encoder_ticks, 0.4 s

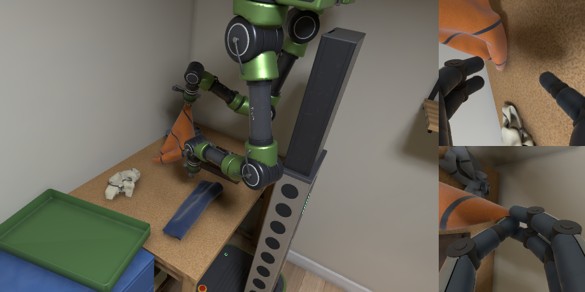R joints -32 5 114 -21 -112 86, 501 -144 368, 45 -73 -52, 15 -51 85, 0, tips 0 -1 144, 12 6 146, -12 1 146. L joints -21 -26 105 9 -67 -21, 369 48 140, 60 -55 -58, -48 33 -81, 60, tips 0 39 146, 12 -37 146, -12 -38 146. Torso joints 838. Base. Camera -227 986 939, 36 -77 -52, -86 -49 13
1688,2104,3348,1813,772,3028,0,0,-1,144,12,6,146,-12,1,146,1807,1756,3245,2151,1286,1812,60,0,39,146,12,-37,146,-12,-38,146,838,0,0,2048

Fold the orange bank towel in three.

1703,2132,3321,1814,771,3119,0,0,19,131,12,-11,138,-12,-16,136,1758,1744,3250,2110,1325,1841,60,0,39,146,12,-37,146,-12,-38,146,838,0,0,2048
